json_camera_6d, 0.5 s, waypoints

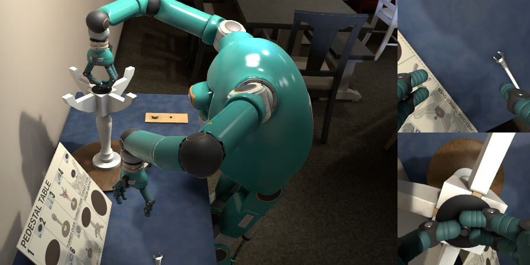R -340 -162 1445, -8 82 57, 97 18 -13, 3, tips 0 -12 129, 12 4 128, -12 13 131. L -193 217 1232, -7 82 56, 83 36 -42, 82, tips 0 50 145, 12 -49 147, -12 -49 147. Base. Camera 1059, 7 -82 -56
{"right": {"position": [-0.340, -0.162, 1.445], "rotation": [0.212, -0.548, 0.809, 0.974, 0.184, -0.130], "gripper": 0.003, "thumb": [0.000, -0.012, 0.129], "index": [0.012, 0.004, 0.128], "middle": [-0.012, 0.013, 0.131]}, "left": {"position": [-0.193, 0.217, 1.232], "rotation": [0.550, -0.436, 0.712, 0.832, 0.361, -0.422], "gripper": 0.082, "thumb": [0.000, 0.050, 0.145], "index": [0.012, -0.049, 0.147], "middle": [-0.012, -0.049, 0.147]}, "base": [0.000, 0.000, 0.000]}

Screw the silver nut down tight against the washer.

{"right": {"position": [-0.337, -0.159, 1.443], "rotation": [0.970, -0.076, 0.231, 0.232, 0.575, -0.785], "gripper": 0.000, "thumb": [0.000, -0.006, 0.126], "index": [0.012, 0.003, 0.128], "middle": [-0.012, 0.005, 0.127]}, "left": {"position": [-0.193, 0.217, 1.232], "rotation": [0.550, -0.436, 0.712, 0.832, 0.361, -0.422], "gripper": 0.082, "thumb": [0.000, 0.050, 0.145], "index": [0.012, -0.049, 0.147], "middle": [-0.012, -0.049, 0.147]}, "base": [0.000, 0.000, 0.000]}
